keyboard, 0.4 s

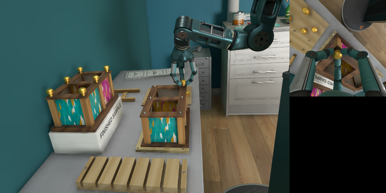R 123 369 955, -1 100 0, 1 0 -100, 22, tips 0 -20 152, 16 9 152, -16 9 152. Base. Camera 525, -4 40 91, 99 11 0

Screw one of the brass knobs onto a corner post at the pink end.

> q41 z4 thumb 0 1 0 index 0 1 1 middle 0 -1 1
